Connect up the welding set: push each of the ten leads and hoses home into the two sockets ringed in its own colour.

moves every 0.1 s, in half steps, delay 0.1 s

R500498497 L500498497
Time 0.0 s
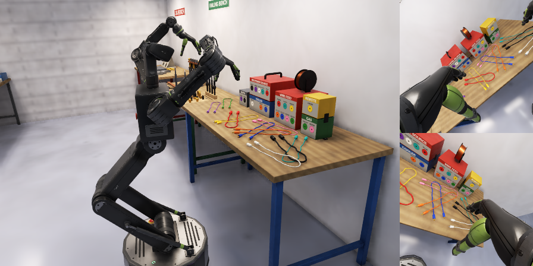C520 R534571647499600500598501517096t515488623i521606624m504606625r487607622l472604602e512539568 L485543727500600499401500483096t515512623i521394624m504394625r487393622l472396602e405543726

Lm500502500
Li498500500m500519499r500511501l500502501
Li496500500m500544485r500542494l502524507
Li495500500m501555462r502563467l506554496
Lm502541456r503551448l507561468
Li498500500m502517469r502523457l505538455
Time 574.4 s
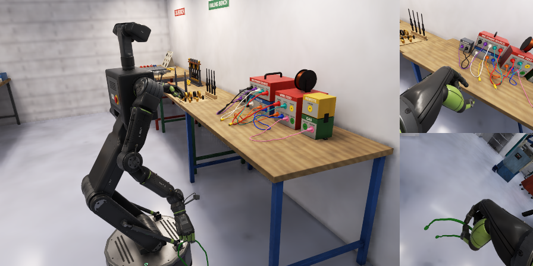C520 R479739528506600503538500407000t518536607i520551608m507545562r490543556l478542551e419633534 L465613745569562462452500412019t515477624i515430626m506457574r490460566l479461560e362625712

hold
L500498500
hold
hold
hold
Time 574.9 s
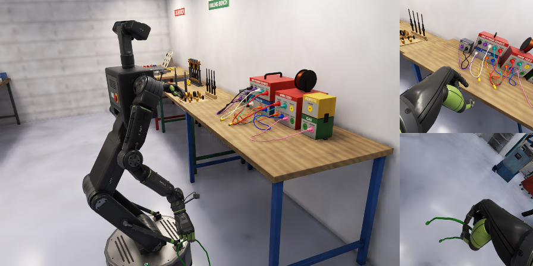C520 R479738528506600503538500407000t518536607i520551608m507545562r490543556l478542551e419633534 L465612745569562462452500412019t515477624i515430626m506457574r490460566l479461560e362624712

hold
hold
hold
hold
hold
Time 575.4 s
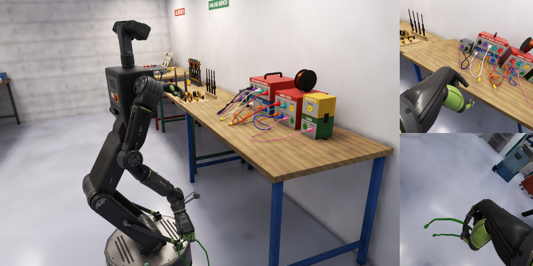C520 R479738528506600503538500407000t518536607i520551608m507545562r490543556l478542551e419633534 L465612745569562462452500412019t515477624i515430626m506457574r490460566l479461560e362624712

hold
hold
hold
hold
hold
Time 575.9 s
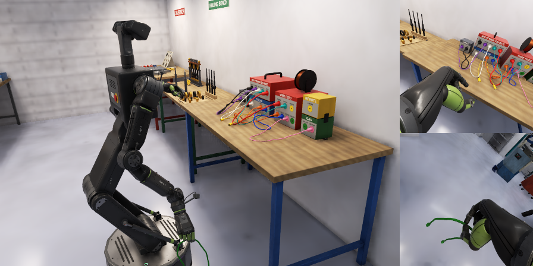C520 R479738528506600503538500407000t518536607i520551608m507545562r490543556l478542551e419632534 L465612745569562462452500412019t515477624i515430626m506457574r490460566l479461560e362624712

hold
hold
hold
hold
hold
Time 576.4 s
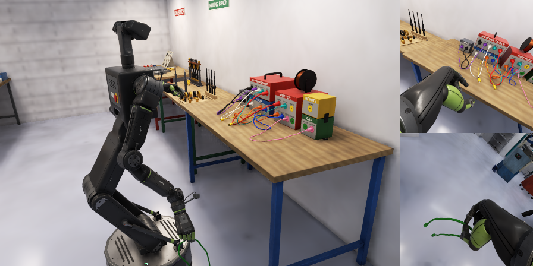C520 R479738528506600503538500407000t518536607i520551608m507545562r490543556l478542551e419632534 L465612745569562462452500412019t515477624i515430626m506457574r490460566l479461560e362624712

hold
hold
hold
hold
hold
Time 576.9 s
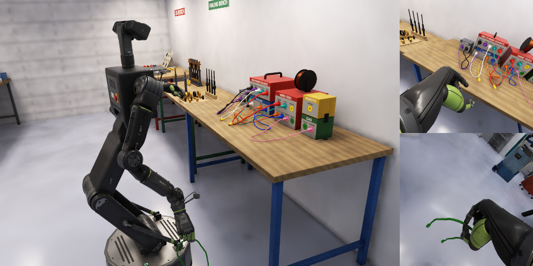C520 R479738528506600503538500407000t518536607i520551608m507545562r490543556l478542551e419632534 L465612745569562462452500412019t515477624i515430626m506457574r490460566l479461560e362624712

hold
hold
hold
hold
hold
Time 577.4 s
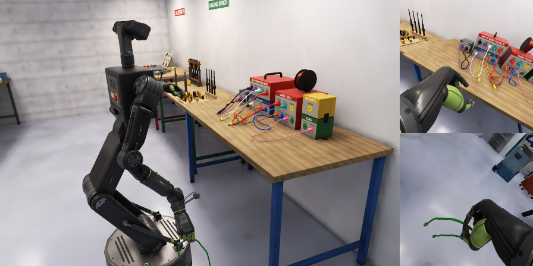C520 R479738528506600503538500407000t518536607i520551608m507545562r490543556l478542551e419632534 L465612745569562462452500412019t515477624i515430626m506457574r490460566l479461560e362624712

hold
hold
hold
hold
hold
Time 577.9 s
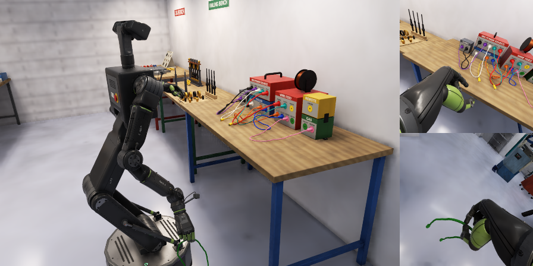C520 R479738528506600503538500407000t518536607i520551608m507545562r490543556l478542551e419632534 L465612745569562462452500412019t515477624i515430626m506457574r490460566l479461560e362624712

hold
hold
hold
R503494500500498500500
R506490502501498498500
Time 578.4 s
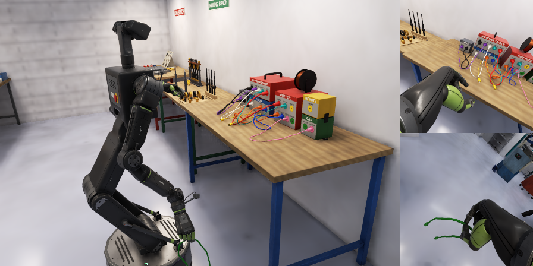C520 R479738528506600503538500407000t518536607i520551608m507545562r490543556l478542551e419632534 L465612745569562462452500412019t515477624i515430626m506457574r490460566l479461560e362624712

R510482503501496498500
R516474505501494498500
R521466508501492498500
R526458509500492497500
R532448511501490496500
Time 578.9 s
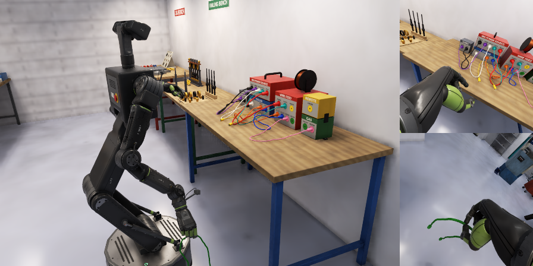C520 R482733529507600504542500409000t518536607i520551608m507545562r490543556l478542551e417630531 L465612745569562462452500412019t515477624i515430626m506457574r490460566l479461560e362624712

R536440512504486495500
R542430514504484495500e504474458
R547422517504484495500e510472456
R550416520504482495500e515470456
R553414519504480495500e519470457
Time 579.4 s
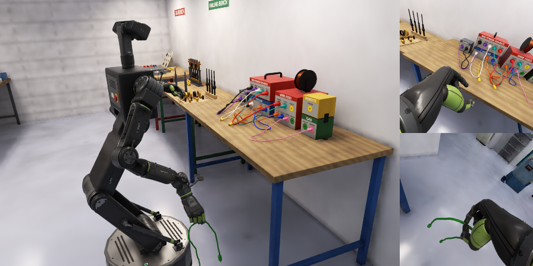C520 R492715534511599507553500415000t518536607i520551608m507545562r490543556l478542551e417624522 L465612745569562462452500412019t515477624i515430626m506457574r490460566l479461560e362624712

R555412520504480495500e524470458
R553412522504480495500e528468459
R553410522505480494500e534466458
R552410521505480494500e536462457
R551410522505480496500
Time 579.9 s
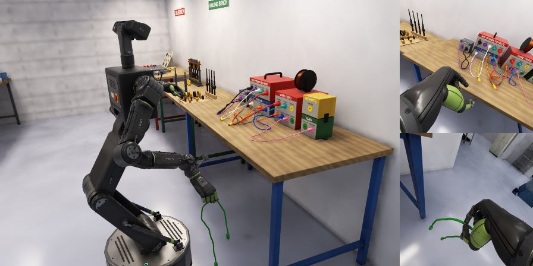C520 R506691540513598512568500427000t518536607i520551608m507545562r490543556l478542551e424615510 L465612745569562462452500412019t515477624i515430626m506457574r490460566l479461560e362624712

R548410526505480496500
R545410526506480495500e542460466
R545408526506480495500e547456467
R544408528505480496500e547456470
R543406529505478496500e545458476
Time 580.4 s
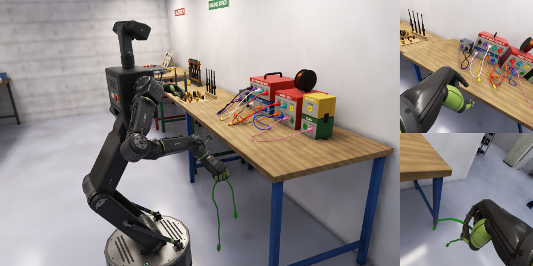C520 R518667547514597520581500441000t518536607i520551608m507545562r490543556l478542551e436605500 L465612744569562462452500412019t515477624i515430626m506457574r490460566l479461560e362624712

R539408531505478496500e533474485
R536408532505480496500e529488494
R535406533508480496500
R534406535508478496500
R531406535507478498500
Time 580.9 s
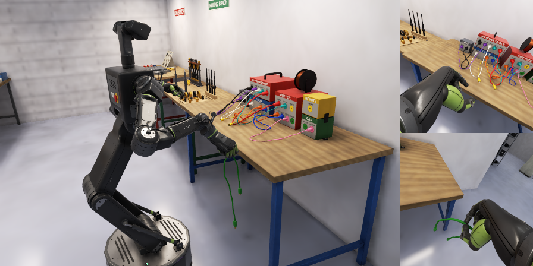C520 R528642556513595528591500458000t518536607i520551608m507545562r490543556l478542551e446598497 L465612744569562462452500412019t515477624i515430626m506457574r490460566l479461560e362624712

R530406537507478498500
R529406539507478498500
R529406539507478498500e557466500
R526406539508480499500e559458501
R522406541507480500500
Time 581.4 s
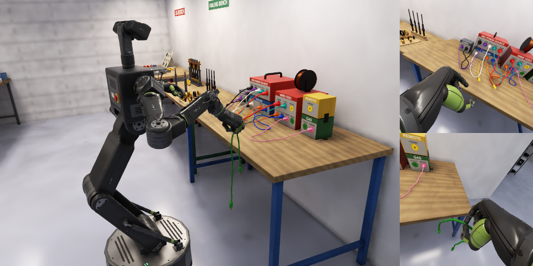C520 R536616567508593535598499478000t518536607i520551608m507545562r490543556l478542551e460590496 L465612744569562462452500412019t515477624i515430626m506457574r490460566l479461560e362624712

R518404543506480499500
R517404545507480498500
R511404546508482499500
R507404548507482500500
R502404548506482499500
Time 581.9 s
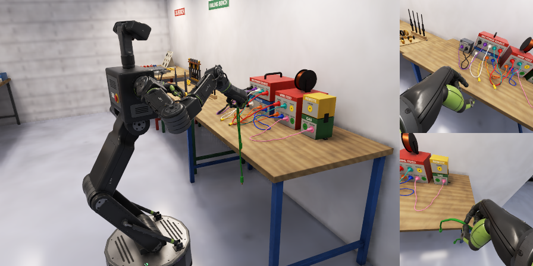C520 R540591579502591541600500496000t518536607i520551608m507545562r490543556l478542551e476576498 L465612744569562462452500412019t515477624i515430626m506457574r490460566l479461560e362624712

R496406549506484499500
R493412547504486501500
R491420543504488501500
R491430538506490499500
R492438534504490498500
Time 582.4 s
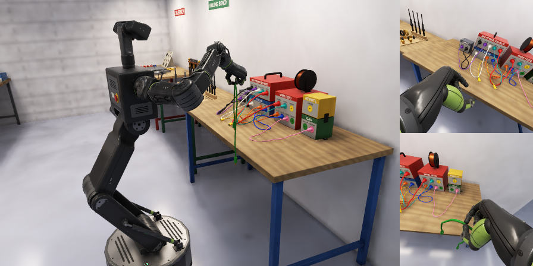C520 R539567591495590544599500511000t518536607i520551608m507545562r490543556l478542551e486557504 L465612745569562462452500412019t515477624i515430626m506457574r490460566l479461560e362624712

R494446528503492500500
R495454524502494501500e514468518
R494462518502494501500
R495472514503494500500
R498480509
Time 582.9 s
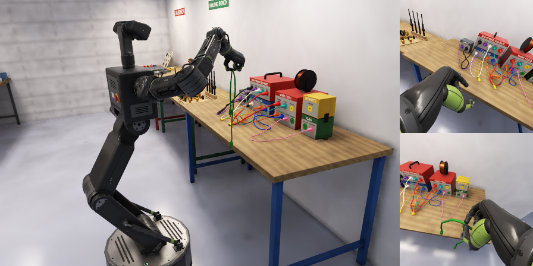C520 R537554599491589545598500518000t518536607i520551608m507545562r490543556l478542551e490547509 L465612745569562462452500412019t515477624i515430626m506457574r490460566l479461560e362624712

R498486506
hold
hold
hold
hold
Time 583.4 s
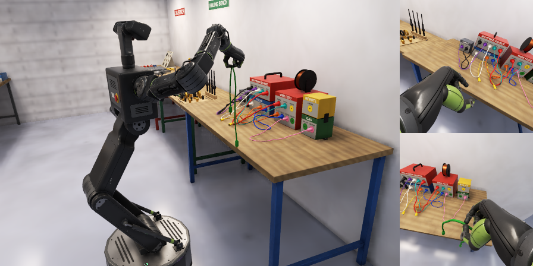C520 R537551601491588546598500519000t518536607i520551608m507545562r490543556l478542551e490545510 L465613745569562462452500412019t515477624i515430626m506457574r490460566l479461560e362624712

hold
R497498498
hold
hold
hold
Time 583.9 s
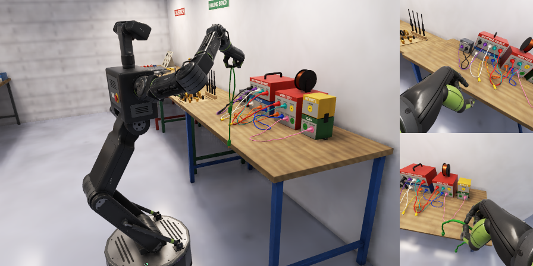C520 R537551600491588546598500519000t518536607i520551608m507545562r490543556l478542551e490545510 L465613745569562462452500412019t515477624i515430626m506457574r490460566l479461560e362624712

hold
hold
hold
hold
hold
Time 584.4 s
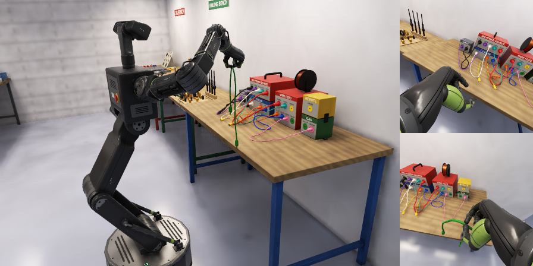C520 R537551600491588546598500519000t518536607i520551608m507545562r490543556l478542551e490545510 L465613745569562462452500412019t515477624i515430626m506457574r490460566l479461560e362624712

hold
hold
B501500499
B507498497
B516494493
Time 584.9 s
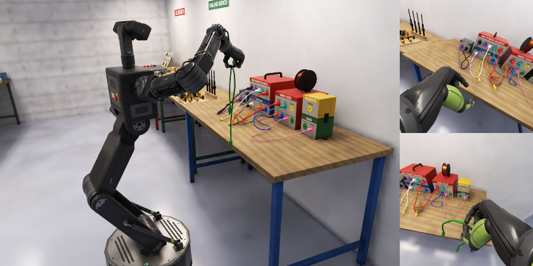C520 R537551600491588546598500519000t518536607i520551608m507545562r490543556l478542551e490545510 L465612745569562462452500412019t515477624i515430626m506457574r490460566l479461560e362624712

B527490489
B537487484
B544485481
B550482478
B554481476
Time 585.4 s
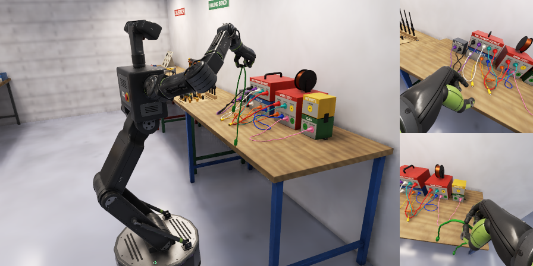C520 R552551597494588547599499514000t518536607i520551608m507545562r490543556l478542551e502545508 L488612744567562459448500415019t515477624i515430626m506457574r490460566l479461560e384624717

B557480475
B557479475
B556479475
B553481476
B547483479
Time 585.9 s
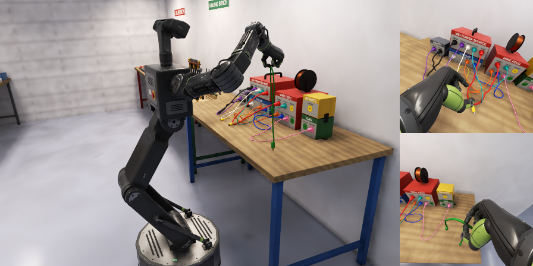C520 R583551588498588547600500505000t518536607i520551608m507545562r490543556l478542551e524545504 L532613741563562453440500420019t515477624i515430626m506457574r490460566l479461560e425624722

B540486483
B532489486
B523492490
B513496494
hold
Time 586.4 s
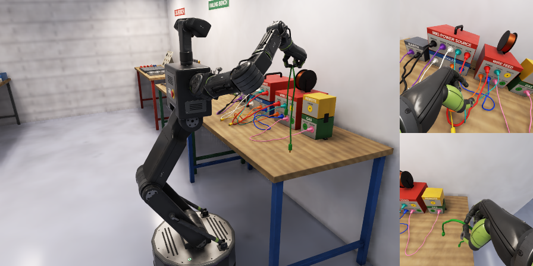C520 R602551580501588547600500499000t518536607i520551608m507545562r490543556l478542551e538545500 L561613735560562449435500424019t515477624i515430626m506457574r490460566l479461560e453624724

hold
hold
hold
hold
hold
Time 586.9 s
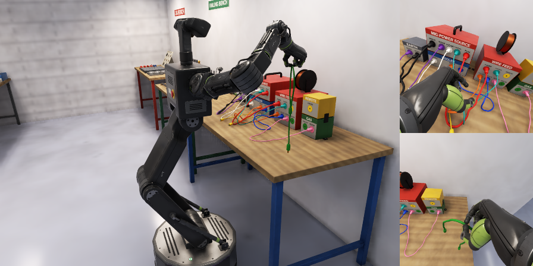C520 R602551580501588547600499499000t518536607i520551608m507545562r490543556l478542551e538545500 L562612735560562449435500424019t515477624i515430626m506457574r490460566l479461560e455624724

hold
hold
hold
hold
hold
